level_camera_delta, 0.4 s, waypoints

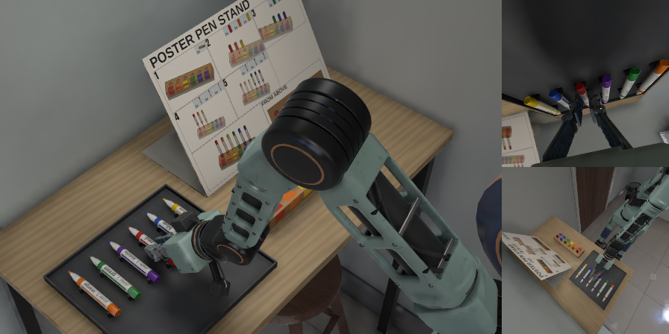R -161 1036 805, -53 70 47, -67 -1 -75, 14. Camera 1067, 0 72 70, 100 0 0

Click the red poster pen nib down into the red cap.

R515469508486520512487
